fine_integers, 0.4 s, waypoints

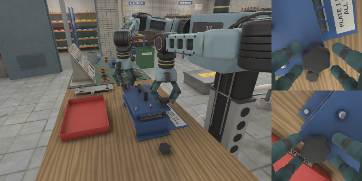R 468 -108 994, 0 0 -100, -67 74 0, 41, tips 19 -28 131, 19 29 130, -19 29 131, -19 -29 131. L 350 108 995, 0 0 -100, -96 28 0, 41, tips 19 28 131, 19 -29 131, -19 -29 131, -19 29 131. Base. Camera 603 631 1291, -23 -88 -41, -96 26 -3
46818,-10773,99410,11324,-29296,-27,4079,1873,-2829,13071,1857,2870,13041,-1857,2903,13060,-1857,-2877,13068,34973,10826,99464,18784,-25169,28,4078,1868,2829,13138,1857,-2869,13145,-1857,-2889,13136,-1857,2890,13088,0,0,0

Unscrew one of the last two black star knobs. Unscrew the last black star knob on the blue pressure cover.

46848,-10742,99502,-2749,-31295,-5,2103,1873,-1729,13071,1857,1770,13041,-1857,1803,13060,-1857,-1777,13068,34971,10832,99497,5760,-30857,40,1832,1868,1629,13138,1857,-1569,13145,-1857,-1689,13136,-1857,1690,13088,1,0,-1
